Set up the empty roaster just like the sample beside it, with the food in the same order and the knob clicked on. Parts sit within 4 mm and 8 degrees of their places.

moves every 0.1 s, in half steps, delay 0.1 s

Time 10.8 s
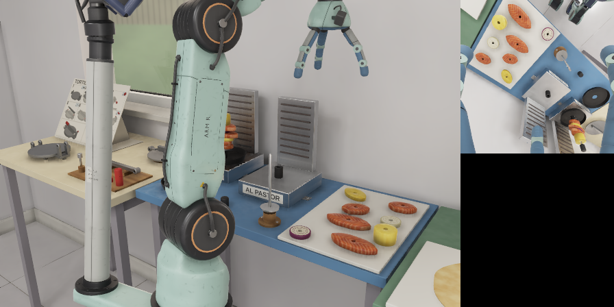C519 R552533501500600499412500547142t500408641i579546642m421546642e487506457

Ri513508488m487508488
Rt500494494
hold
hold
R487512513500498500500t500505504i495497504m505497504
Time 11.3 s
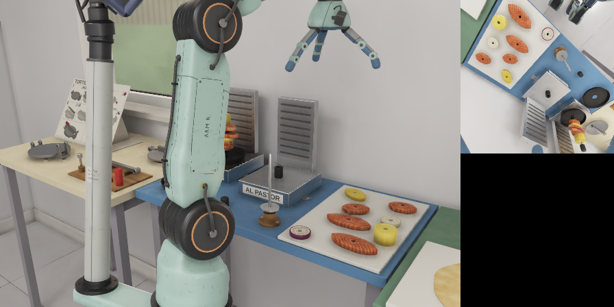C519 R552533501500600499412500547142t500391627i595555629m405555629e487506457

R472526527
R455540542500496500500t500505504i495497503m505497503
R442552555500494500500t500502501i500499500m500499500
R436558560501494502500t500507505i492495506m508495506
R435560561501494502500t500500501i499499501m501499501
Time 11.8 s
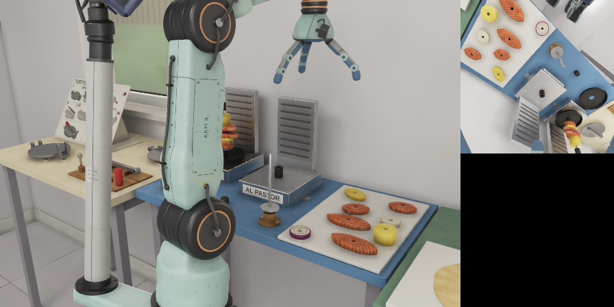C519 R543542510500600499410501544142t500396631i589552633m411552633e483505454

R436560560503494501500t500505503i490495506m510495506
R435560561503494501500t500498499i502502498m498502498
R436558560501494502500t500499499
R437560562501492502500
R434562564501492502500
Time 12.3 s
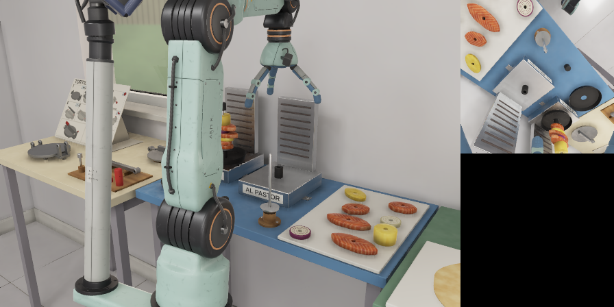C519 R526558526501600499408501539142t500399633i586550635m414550635e484505452

R434560564501494502500i501500499m499500499
R436560563503494501500
R436560560503494501500
R435560561501494502500
R437560562501494502500
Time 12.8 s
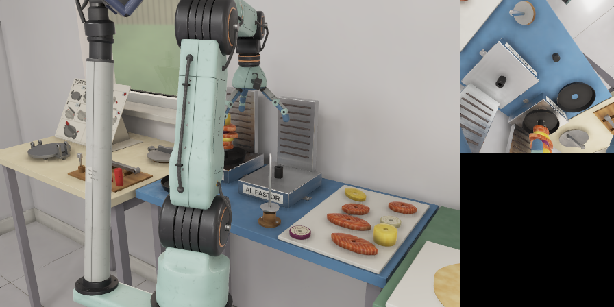C519 R508574543501600499405501532142t500398633i588551634m412551634e487507459

R437562562501494502500
R436560560501494502500
R436560560501492502500
R436562563503492501500
R436560563503494501500
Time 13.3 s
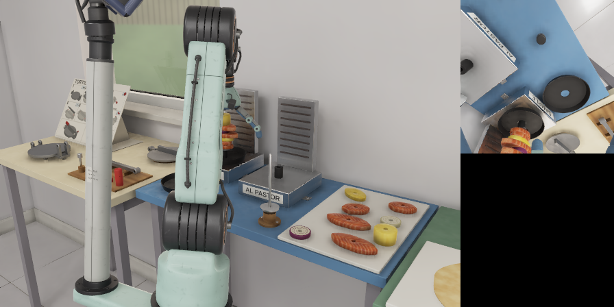C519 R491591559500600499403501526142t500398633i588551634m412551634e487511475

R436560560501494502500
R437560562501494502500
R437562562501494502500
R436560560503494501500
R436560560503492501500
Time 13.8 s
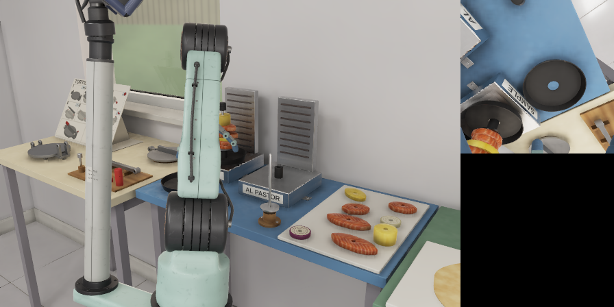C519 R474607576500600499402500520142t500398633i588551634m412551634e482520494

R436558560501492502500
R441556557501494502500
R453546545
R469530531502498499500
R486514516
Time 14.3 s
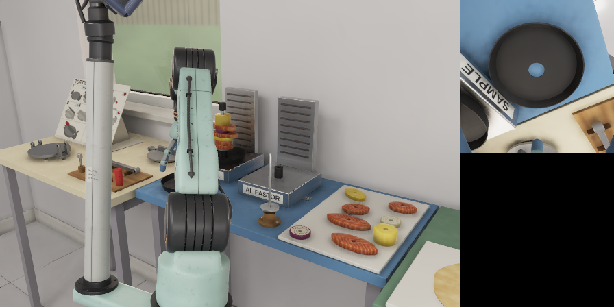C519 R457622591500600499401500515142t500398633i588551634m412551634e474534510

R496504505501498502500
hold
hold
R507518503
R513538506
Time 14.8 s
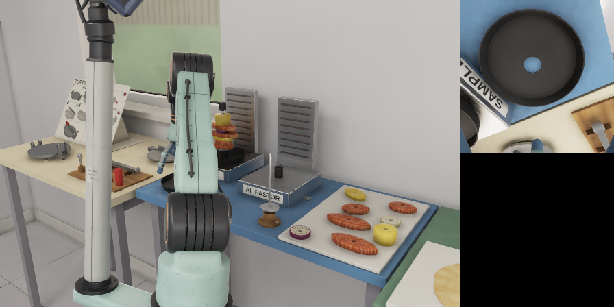C519 R455624593500600500401500513142t500398633i588551634m412551634e473536512

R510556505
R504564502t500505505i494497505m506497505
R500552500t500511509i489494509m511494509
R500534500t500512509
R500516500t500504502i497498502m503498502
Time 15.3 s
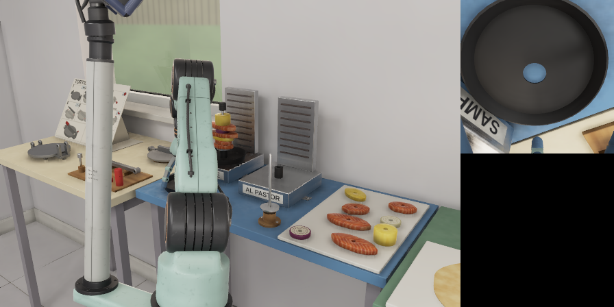C519 R457637594500600500401500513142t500402637i584548638m416548638e474541516

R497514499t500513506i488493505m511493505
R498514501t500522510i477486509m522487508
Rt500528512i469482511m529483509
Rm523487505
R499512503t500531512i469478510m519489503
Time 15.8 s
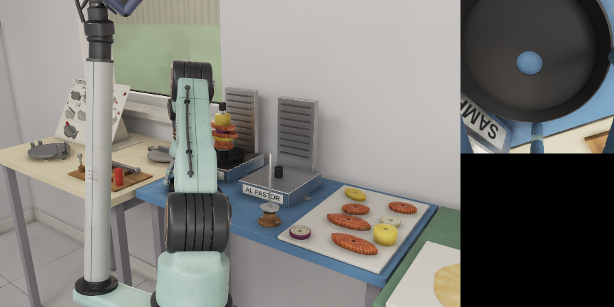C519 R457638594503600499401503513142t500403637i575547642m440535648e473542517

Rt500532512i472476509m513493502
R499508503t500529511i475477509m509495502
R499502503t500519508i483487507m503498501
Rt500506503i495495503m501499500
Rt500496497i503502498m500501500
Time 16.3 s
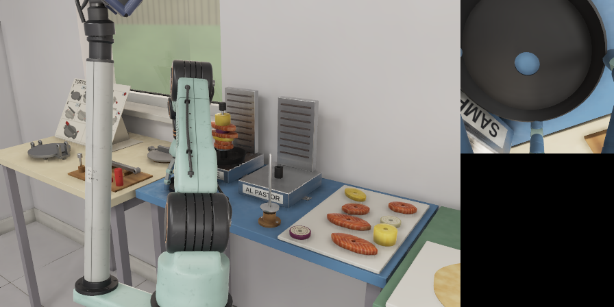C519 R457637594502600499401502514134t500414644i566541647m447530651e473541516

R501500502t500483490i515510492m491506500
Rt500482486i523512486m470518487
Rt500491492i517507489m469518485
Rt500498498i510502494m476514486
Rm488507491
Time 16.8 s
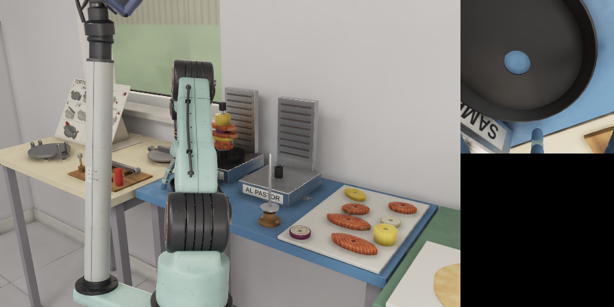C519 R457638594500600500401500514142t500395631i587552634m420546640e473541516

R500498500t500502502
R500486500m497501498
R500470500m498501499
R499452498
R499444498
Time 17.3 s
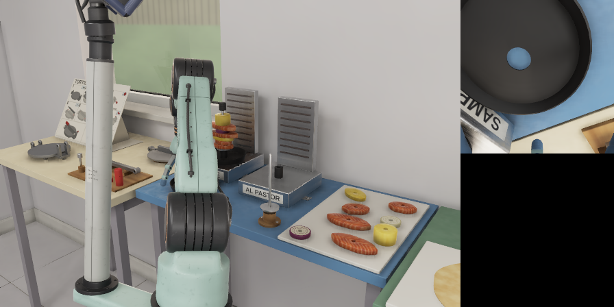C519 R457634594500600500401500514142t500398633i588551634m411551634e474540515

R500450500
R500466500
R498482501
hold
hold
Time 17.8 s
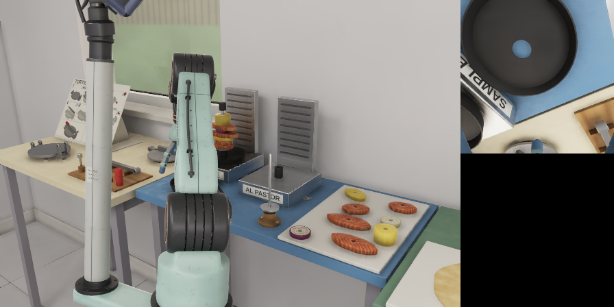C519 R457624594500600500401500514142t500398633i588551634m411551634e474537513

hold
R518498491
R534496483
R540494480
R534496483
R521498489
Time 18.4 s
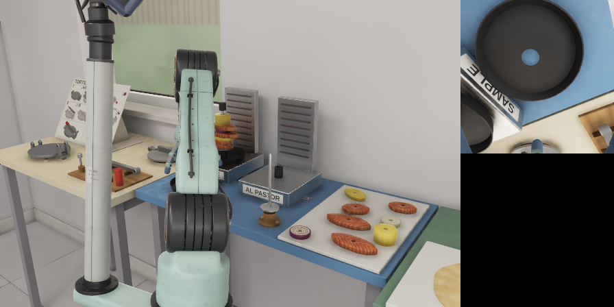C519 R463623591499600500401499514142t500398633i588551634m411551634e477534510

hold
hold
hold
R500520500
R501544502
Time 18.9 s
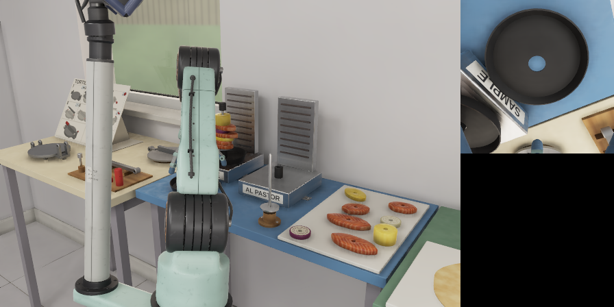C519 R465623590500600500401500513142t500398633i588551634m411551634e478533509

R499562503
R498564501t500507505i496497503m504498502
R500552500t500513509i491494507m509495506
R500534500t500512509i491495507m509495507
R500518500t500510507i490494508m510494508
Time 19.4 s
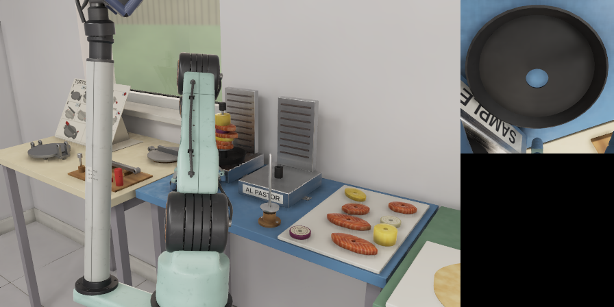C519 R465637590500600499401500513142t500404637i585549637m415549636e478537513

R500508500t500502501i492496504m507496504
Rt500509503i483490507m516491507
Rt500518505i471483509m527485508
Rt500520506i470482509m528484508
Rm528485508
R502498499
R502480499
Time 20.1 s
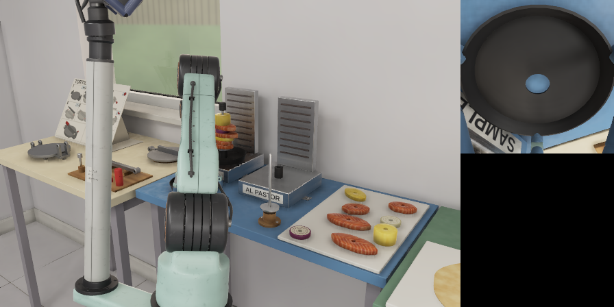C519 R465639590499600500401499514142t500412642i578545641m423544641e477538514

R505456497
R518430484502500499500
R536416471
R552414459
R561418453
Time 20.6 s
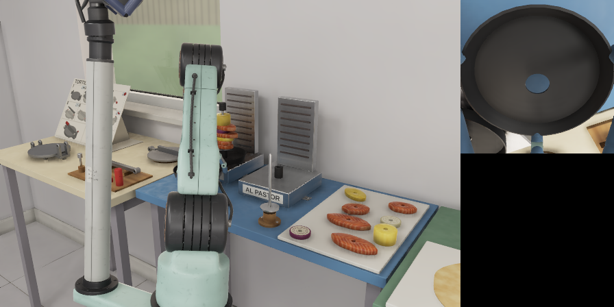C519 R471624586500600501401500514142t500411642i578544641m423544642e480531507

R563422450
R565424448
R565424448
R563424450
R564426451
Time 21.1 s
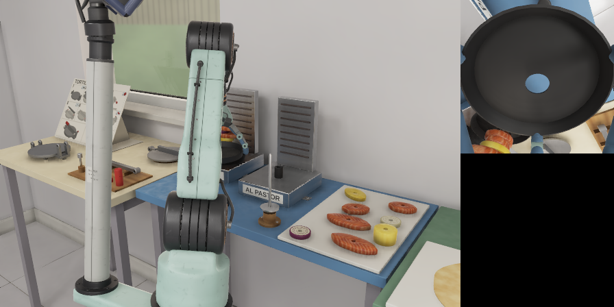C519 R488603572499600501401499514142t500411642i578544641m423544642e486518490

R569432455
R582450466
R595474479
R595512502
R587544524
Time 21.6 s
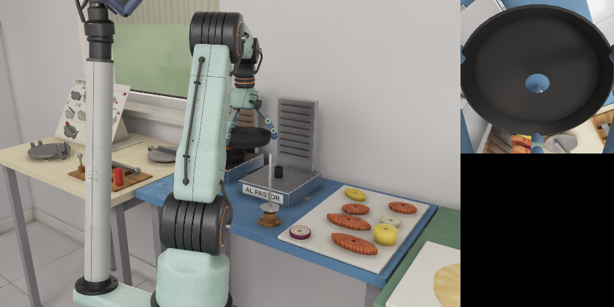C519 R512592563499600500401499514142t500411642i578544641m423544642e492514481

R575566538
R568576545t501520506i471483509m526485508
R563578546
R559572543
R549560533
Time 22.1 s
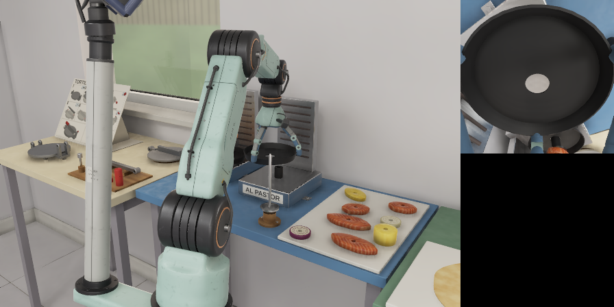C519 R529609573499600499401499514142t500412642i578544641m423544642e500523494

R534542524
R515520512
hold
hold
hold
